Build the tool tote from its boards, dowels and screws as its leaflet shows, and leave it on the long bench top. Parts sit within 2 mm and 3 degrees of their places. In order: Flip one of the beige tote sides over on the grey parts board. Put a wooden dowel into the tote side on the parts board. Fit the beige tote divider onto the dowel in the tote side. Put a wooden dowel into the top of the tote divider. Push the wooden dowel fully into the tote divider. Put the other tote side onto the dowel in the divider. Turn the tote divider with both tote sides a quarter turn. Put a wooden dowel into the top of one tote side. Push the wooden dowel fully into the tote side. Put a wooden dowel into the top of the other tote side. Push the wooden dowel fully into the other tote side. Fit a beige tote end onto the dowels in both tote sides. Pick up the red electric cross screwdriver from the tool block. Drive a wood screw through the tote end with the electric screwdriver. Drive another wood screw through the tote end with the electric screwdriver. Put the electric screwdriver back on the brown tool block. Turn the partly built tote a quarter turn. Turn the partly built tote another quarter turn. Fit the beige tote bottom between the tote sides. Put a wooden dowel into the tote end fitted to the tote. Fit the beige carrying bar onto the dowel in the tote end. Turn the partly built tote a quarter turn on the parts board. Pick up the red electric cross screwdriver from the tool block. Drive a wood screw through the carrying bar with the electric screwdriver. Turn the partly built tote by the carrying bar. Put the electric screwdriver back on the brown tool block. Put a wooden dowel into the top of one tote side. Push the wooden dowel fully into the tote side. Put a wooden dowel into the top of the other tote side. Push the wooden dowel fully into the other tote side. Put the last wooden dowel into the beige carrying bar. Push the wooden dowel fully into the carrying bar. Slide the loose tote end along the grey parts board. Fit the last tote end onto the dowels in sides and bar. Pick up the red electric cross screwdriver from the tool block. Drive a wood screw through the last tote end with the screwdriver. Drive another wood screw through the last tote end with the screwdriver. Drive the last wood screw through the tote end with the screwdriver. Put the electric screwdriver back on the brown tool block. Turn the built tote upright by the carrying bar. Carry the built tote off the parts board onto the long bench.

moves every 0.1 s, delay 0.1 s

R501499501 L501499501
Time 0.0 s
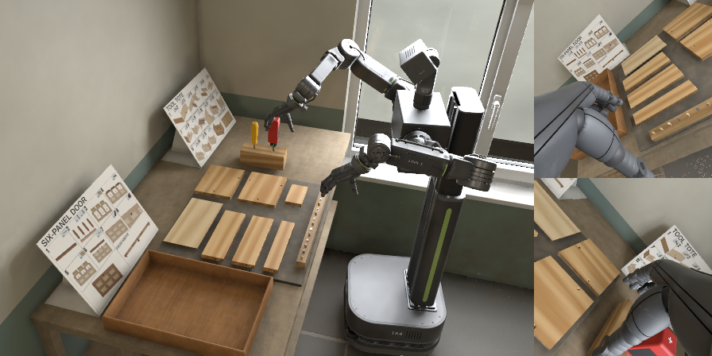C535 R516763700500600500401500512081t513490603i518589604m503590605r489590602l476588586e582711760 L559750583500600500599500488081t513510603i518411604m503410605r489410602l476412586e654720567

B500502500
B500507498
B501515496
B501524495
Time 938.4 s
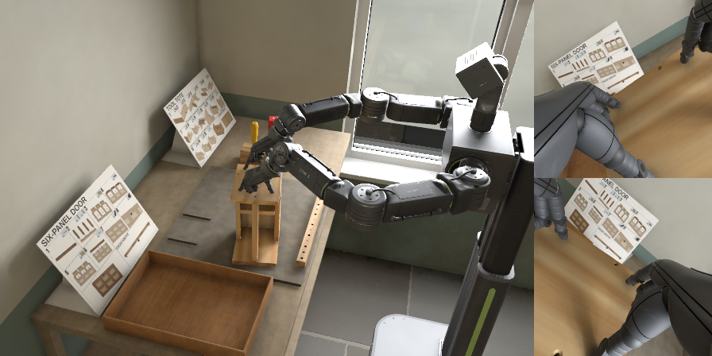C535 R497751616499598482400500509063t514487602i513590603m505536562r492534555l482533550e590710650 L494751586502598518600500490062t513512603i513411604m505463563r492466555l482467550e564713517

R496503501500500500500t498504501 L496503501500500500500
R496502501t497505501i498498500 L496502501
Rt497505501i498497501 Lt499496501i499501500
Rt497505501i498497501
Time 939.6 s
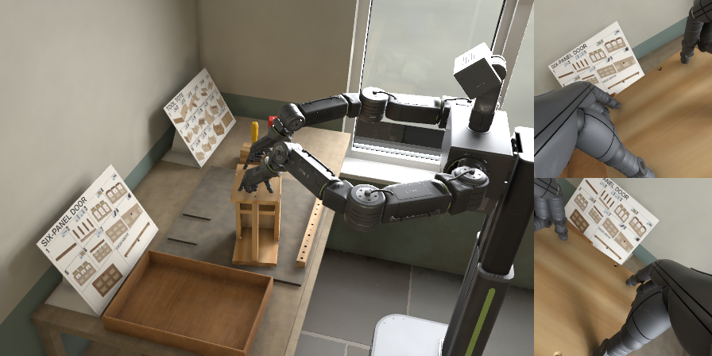C535 R497751616499599483400500509059t512491603i512589604m505536562r492534555l482533550e590709650 L493751586502598518600500491060t513510603i513412604m505463563r492466555l482467550e564713517

R500486500i500499500 L501485500
R501482500t501497501i501501500 L502481500499500500500t500501500i500497499
R502483501t501496500 L503483500t501503499i500498499
R502487501t501496500 L503487501
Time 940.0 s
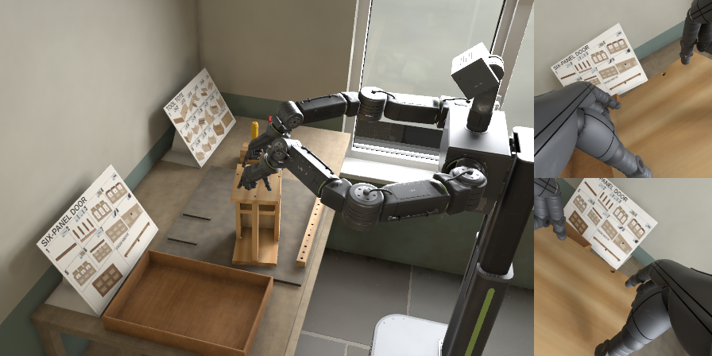C535 R495747616499599483400500509056t512493603i512587604m505536562r492534555l482533550e590708649 L493747586502598517600500491058t512508604i513412604m505463563r492466555l482467550e564711517

R502493501 L501492501
hold
Li500497499
R503499501
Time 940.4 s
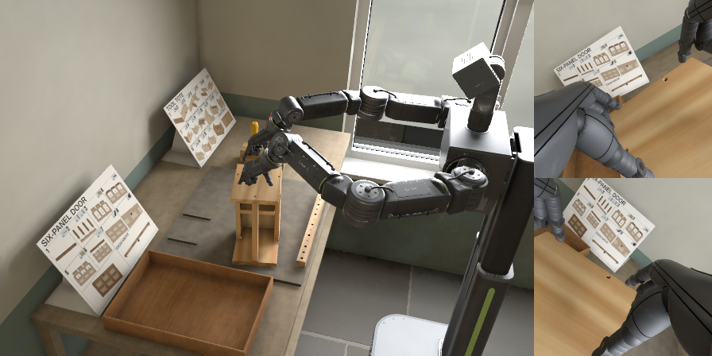C535 R495744616499599483400500509061t512489603i513589604m505536562r492534555l482533550e590706647 L493744586502599517600500491059t513510603i513414605m505463563r492466555l482467550e564709518

hold
hold
hold
hold
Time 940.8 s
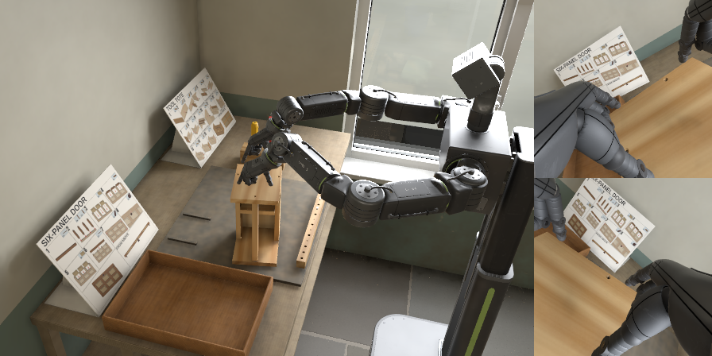C535 R495744616499599483400500509061t512489603i513589604m505536562r492534555l482533550e590706647 L493744586502599517600500491061t513510603i513412604m505463563r492466555l482467550e564709518

hold
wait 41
B504496500
B513487500
B525476500
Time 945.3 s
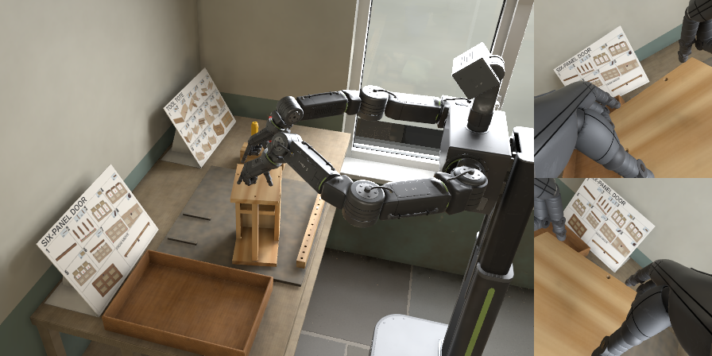C535 R495744616499599483400500509061t512489603i513589604m505536562r492534555l482533550e590706648 L493744586502599517600500491061t513510603i513412604m505463563r492466555l482467550e563709518

R500502507500501500500 B533467500
B535465500
B531469500
B521479500
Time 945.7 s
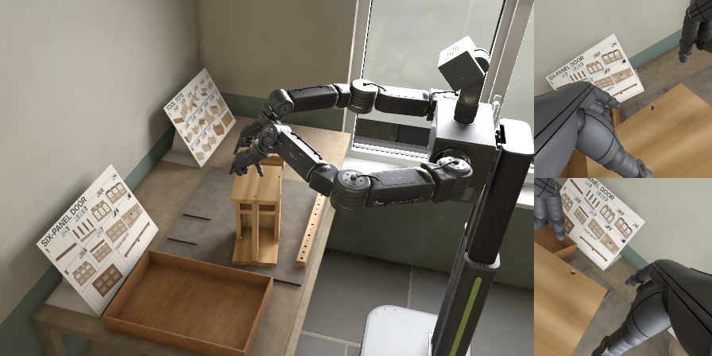C535 R486745632499599483400500509061t512489603i513589604m505536562r492534555l482533550e582707662 L484744602502599516600499491061t513510603i513412604m505463563r492466555l482467550e555710534

hold
L507496491501500500500
hold
hold
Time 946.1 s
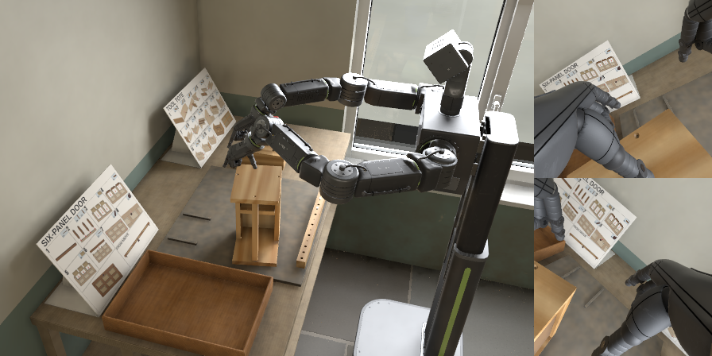C535 R483744638498599483400500509061t512489603i513589604m505536562r492534555l482533550e579706670 L481744608502599516600500491061t513510603i513412604m505463563r492466555l482467550e552709538

hold
hold
hold
hold
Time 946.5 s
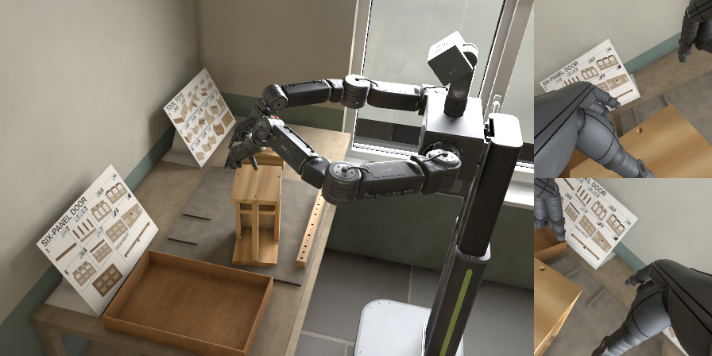C535 R483744637499599484400500509061t512489603i513589604m505536562r492534555l482533550e579706669 L481744608503599517600499491061t513510603i513412604m505463563r492466555l482467550e552709540

hold
hold
hold
hold
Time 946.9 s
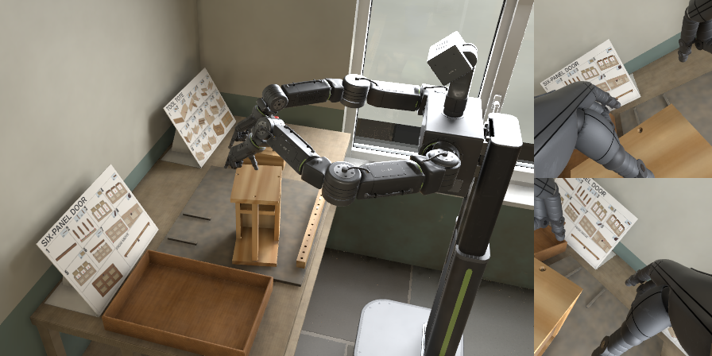C535 R484744637498599484400500509061t512489603i513589604m505536562r492534555l482533550e579706669 L481744607502599517600499491061t513510603i513412604m505463563r492466555l482467550e552709539

hold
hold
hold
hold
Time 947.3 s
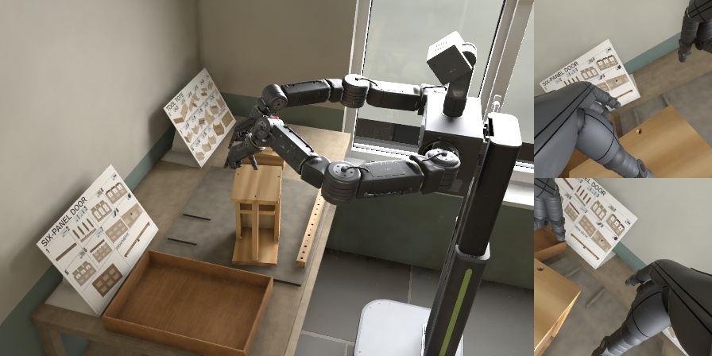C535 R483744637498599484400500509061t512489603i513589604m505536562r492534555l482533550e579706669 L481744607502599517600499491061t513510603i513412604m505463563r492466555l482467550e552709539

hold
hold
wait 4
Rm500500501
Ri501501500m499501509r500500503l500500501
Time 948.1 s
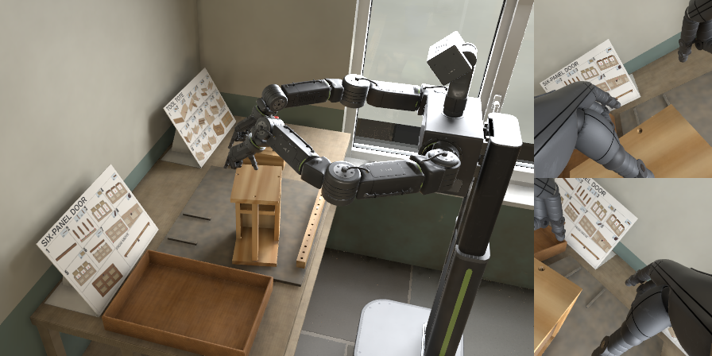C535 R483744637498599484400500509061t512489603i513589604m505536562r492534555l482533550e579706669 L481744607502599517600499491061t513510603i513412604m505463563r492466555l482467550e552709539

Ri503501500m499506525r499500518l501497509
Ri504501500m498529538r497519541l500506530
Rm499546532r498546543l496532539
Ri502500500m499541516r498556525l493555524
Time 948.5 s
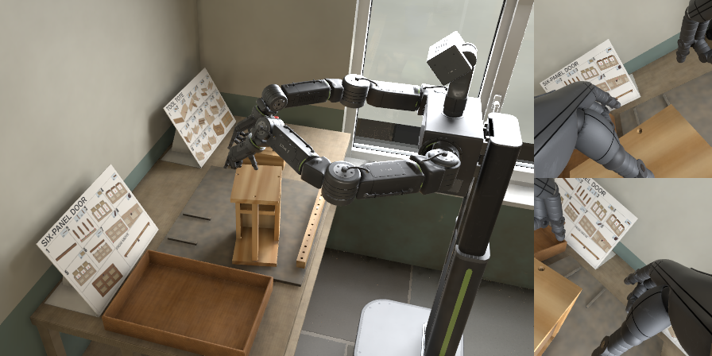C535 R483744637498599484400500509065t513489603i516589604m504544589r491534577l483530563e579706669 L481744607502599517600499491061t513510603i513412604m505463563r492466555l482467550e552709539

Rm500527503r500537506l495545507
Rm500512500r500517498l498525495
Rm500506500l500509496
Rr500502499
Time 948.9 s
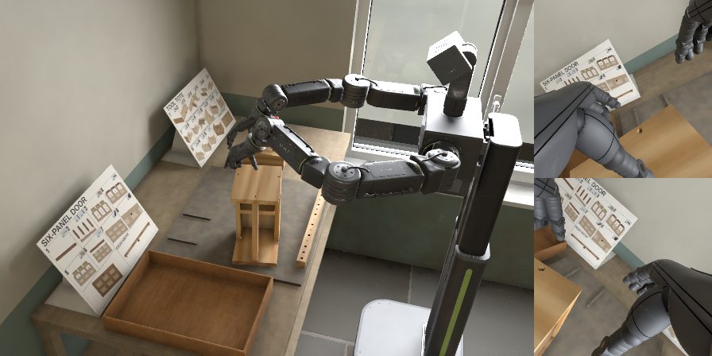C535 R483744637498599484400500509081t513489603i518589604m504588605r489588603l476584588e579706669 L481744607502599517600499491061t513510603i513412604m505463563r492466555l482467550e552709539

hold
hold
R505500507t500502501i500494502m500498500r500498500l500499501
R507501515501500500500t500508501i500491501m500492499r500492500l500495503
R511503530t500512501m500488500r500488500l500492504
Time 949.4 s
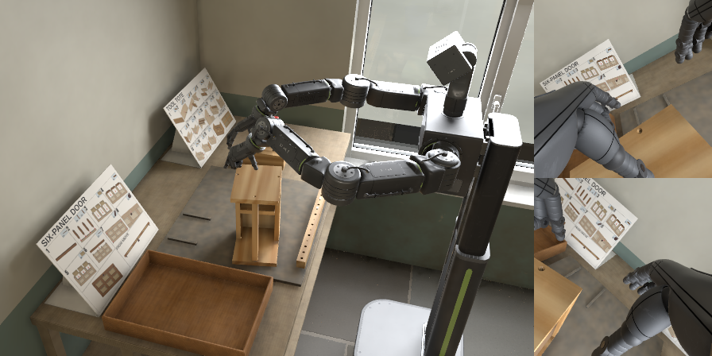C535 R483744637498599484400500509081t513489603i518588604m504589605r489589602l476588586e579706669 L481744607502599517600499491061t513510603i513412604m505463563r492466555l482467550e552709539

R515505542502500500500t500511501i500496500m500494500r500495500l500492504
R518506553502500500500i500496500m500495500r500495500l500497501
R519507559503500500500t500495499i500498500m499500500l500498501
R520508561503500499500t500493498m500498500r500498500e517501547
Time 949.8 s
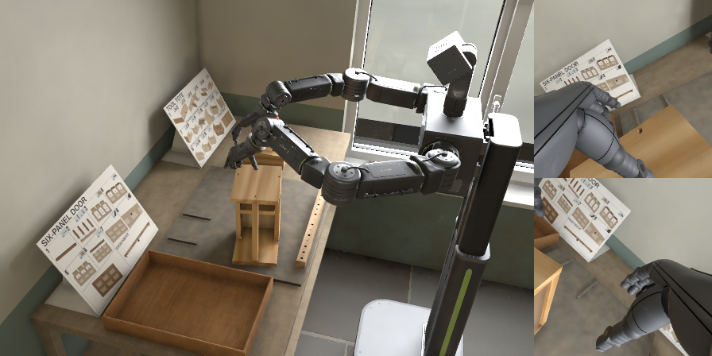C535 R487746650498599486400499509064t513503606i518579605m504579605r489580602l476579590e581706684 L481744607502599517600499491061t513510603i513412604m505463563r492466555l482467550e552709539

R520508561503500499500t500500499i500499500m500498500r500499500
R520508561503500499500
R519508562503500499500t500503500m500499500
R519508562503500499500i500499500
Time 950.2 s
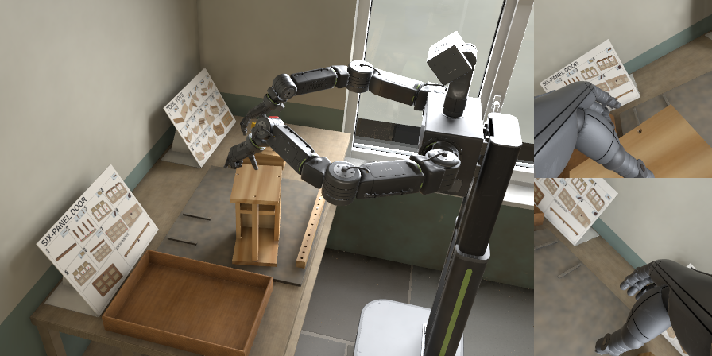C535 R493748668498599489400500509066t513499605i518577605m503577605r489577602l476578591e588707701 L481744607502599517600499491061t513510603i513412604m505463563r492466555l482467550e552710539

R519508562503500499500t500501500e523505531
R520508561503500500500e522504529
R520507561503500500500e521504526
R520508561504500500500e520505523
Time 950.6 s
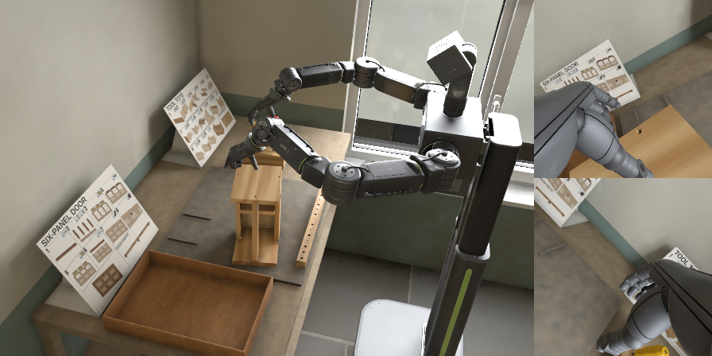C535 R500752692499600493400500509063t513501604i518576605m503577605r489577602l476578591e597709713 L481744607502599517600499491061t513510603i513412604m505463563r492466555l482467550e552709539

R519508561
R519508561503501499500
R518509559503501499500
R517512553503500499500
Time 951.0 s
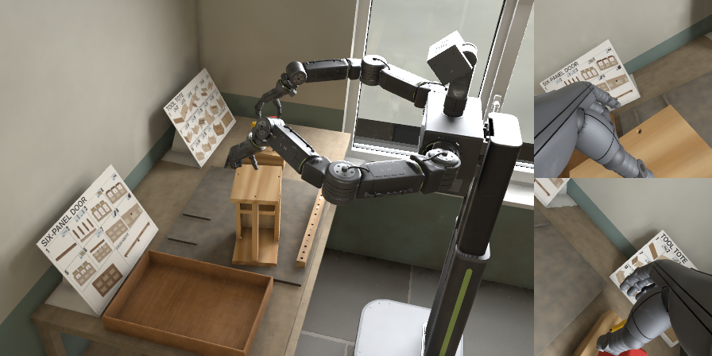C535 R505754711499600496400499509062t513502604i518576605m503577605r489577602l476578591e605711721 L481744607502599517600499491061t513510603i513412604m505463563r492466555l482467550e552709539

R514515544503500500500
R511518530
R507521518
R504518508
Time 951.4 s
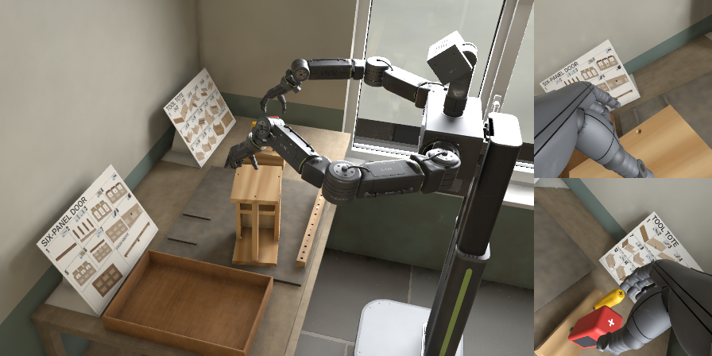C535 R511760730500600499400500510062t513502604i518576605m503577605r489577602l476578591e609714725 L481744608502599517600499491061t513510603i513412604m505463563r492466555l482467550e552710539

R502514502
R501507499
hold
hold
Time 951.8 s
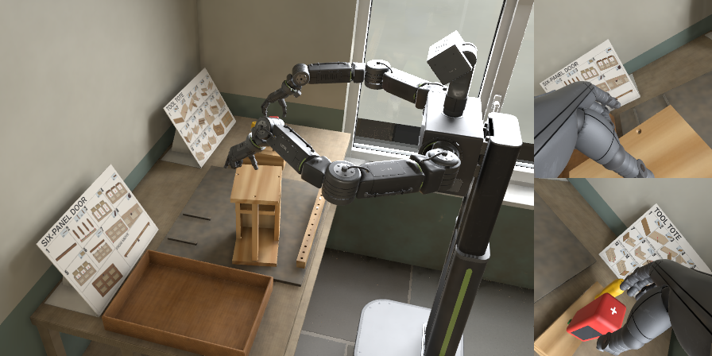C535 R512765732500600500400500510062t513502604i518576605m503577605r489577602l476578591e610717725 L481744608502599517600499491061t513510603i513412604m505463563r492466555l482467550e552709539

hold
hold
R501499499
R500499497
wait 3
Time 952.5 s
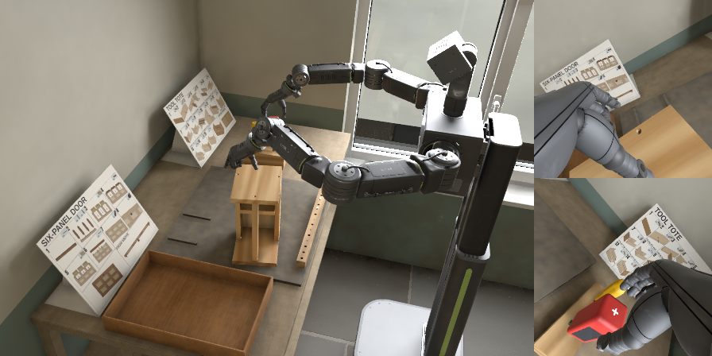C535 R511766732500600500400500510062t513502604i518576605m503577605r489577602l476578591e609717725 L481744608502599517600499491061t513510603i513412604m505463563r492466555l482467550e552709539

hold
hold
hold
hold
hold
hold
hold
hold
R501499499
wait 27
R501502499
R501507499500499499500
R500514500
R499520500499498498500
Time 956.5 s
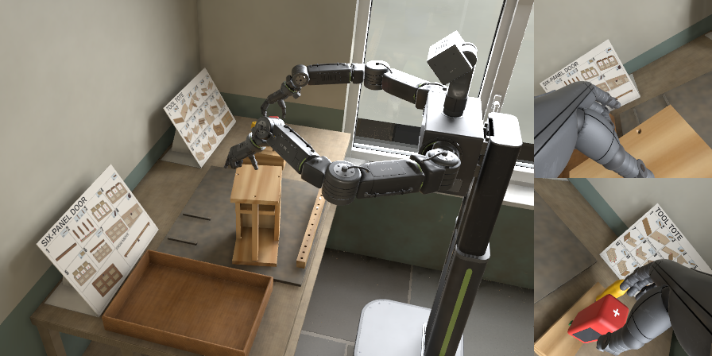C535 R511767731500600500400500510062t513502604i518576605m503577605r489577602l476578591e609717725 L481744608502599517600499491061t513510603i513412604m505463563r492466555l482467550e552709539

R499526500498498499500e490511491
R499529499498498499500
R501529499
R502526498
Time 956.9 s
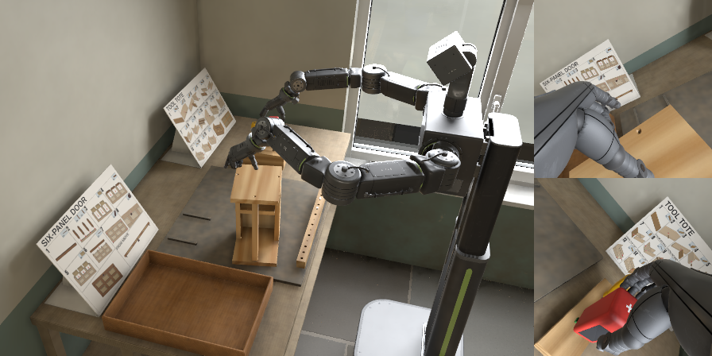C535 R510775732502600498400502507062t513502604i518576605m503577605r489577602l476578591e607721723 L481744608502599517600499491061t513510603i513412604m505463563r492466555l482467550e552710539

R502520499
R502514499
R502507499
hold
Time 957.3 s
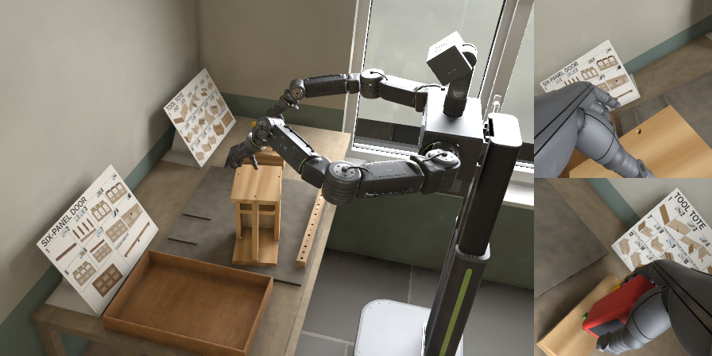C535 R510783732502600498400502507062t513502604i518576605m503577605r489577602l476578591e606725721 L481744608502599517600499491061t513510603i513412604m505463563r492466555l482467550e552710539

R502501499
hold
Ri500495500m500494500r500494500l500495501
Ri500489500m500489500r500489500l500489501
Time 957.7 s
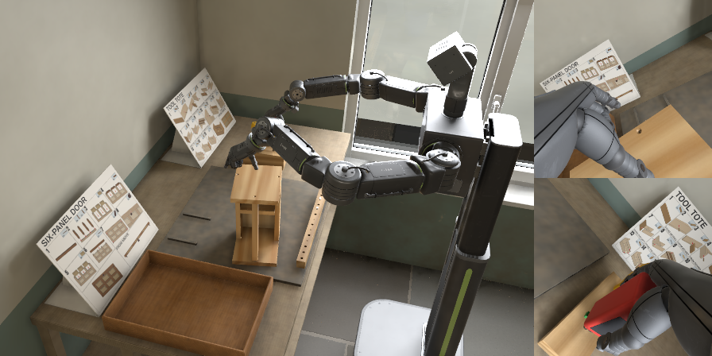C535 R510783732502600498400502507062t513502604i518576605m503576605r489577602l476578591e606725721 L481744607502599517600499491061t513510603i513412604m505463563r492466555l482467550e552710539

Ri500488500m500488500r500488500l500489501
Ri500488500m500488500r500488500l500488500
Rt500502500i500497500m500497500r500495500l500496500
Rt500510500m500500499
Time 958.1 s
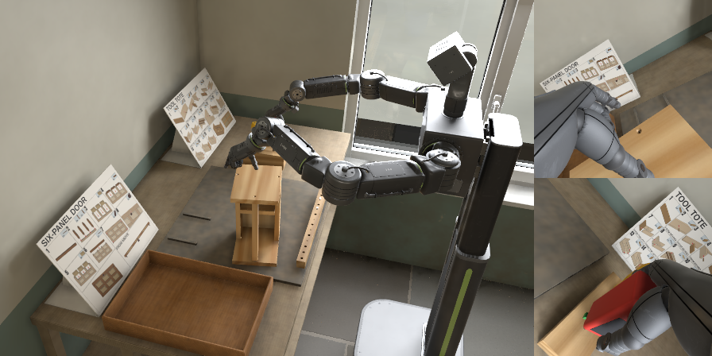C535 R510783731502600498400502507051t513501604i518564606m503565606r489563602l476563592e606725721 L481744607502599517600499491061t513510603i513412604m505463563r492466555l482467550e552710539

Rt500512500
Rt500512500i500495499m500496499r500498500l500498500
Ri500493499m500493499l500496500
hold
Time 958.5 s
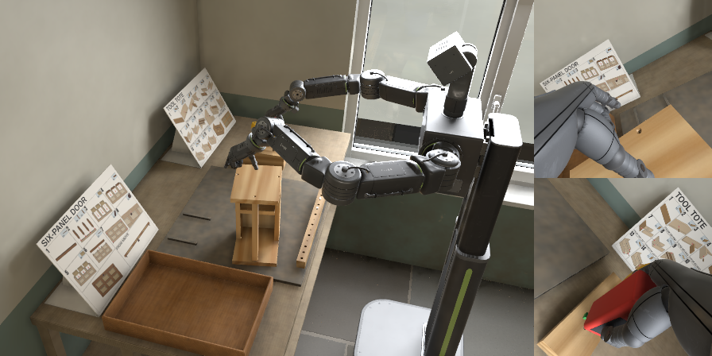C535 R510783731502600498400502507042t513511604i518564605m503567605r489563602l476563592e606725721 L481744607502599517600499491061t513510603i513412604m505463563r492466555l482467550e552710539

Rt500505500i500493499r501497499
Rt500506500r501496499
Rt500507500i499492499m500493499
Rt500508499i499491498
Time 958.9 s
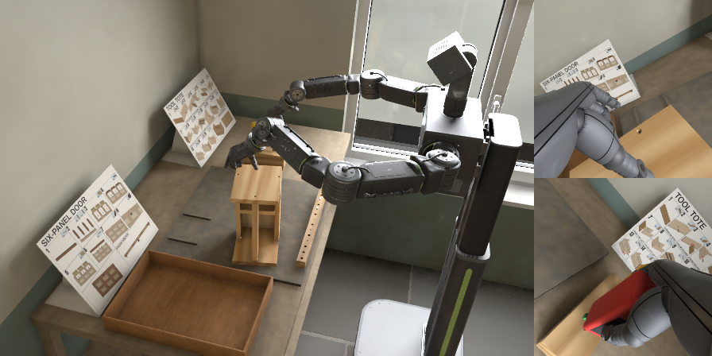C535 R510783731501600498400501507040t513512604i518563605m503565605r489562602l476560592e606725721 L481744607502599517600499491061t513510603i513412604m505463563r492466555l482467550e552710539

Rt500509499m500492498
R501498500t500510499i500490498
R501495500
R502487499t500512499i500489498m501491498r500496499
